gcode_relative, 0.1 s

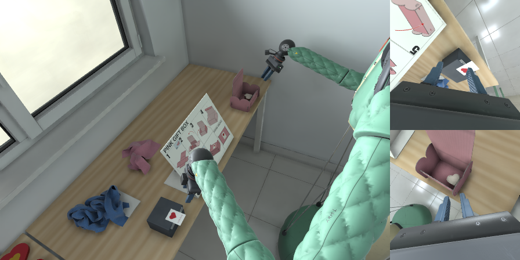R 675 -407 890, 37 43 -82, 76 -65 0, 24. L 580 487 899, 26 24 -94, -72 70 -2, 57. Base. Camera 156 858 1802, 48 -53 -70, -80 -59 -10

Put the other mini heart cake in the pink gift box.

T2 G91 G1 X15.5 Y18.3 Z-0.7 A0.1 B0.0 C1.2 S56.5
